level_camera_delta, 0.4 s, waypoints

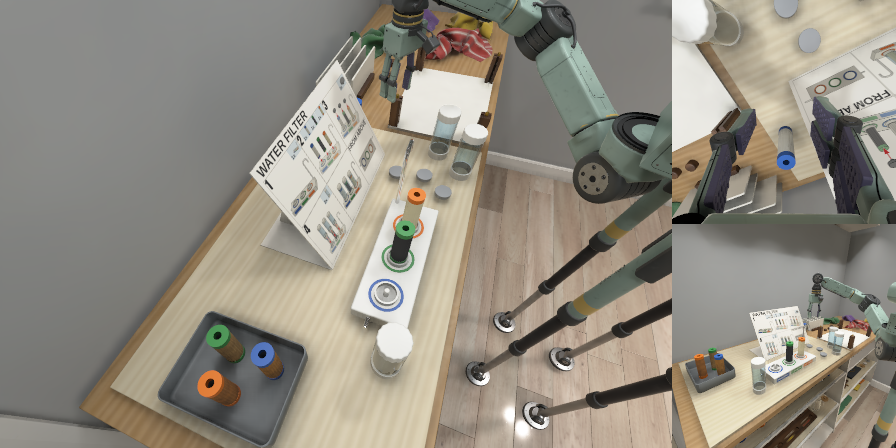R 143 453 750, 0 100 0, -75 0 -66, 56. Base. Camera 685, -2 81 59, 100 2 0

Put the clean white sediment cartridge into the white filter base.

R447539598500521500500 B500500500
